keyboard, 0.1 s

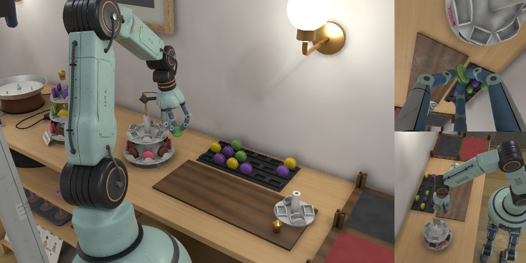R -79 639 1205, 15 99 4, 61 -13 78, 22, tips 0 -18 147, 17 10 147, -16 10 146. Base. Camera 1656, -1 48 88, 100 1 0

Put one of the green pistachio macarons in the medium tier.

> a24 r5 w5 i1 q4 l1 x14
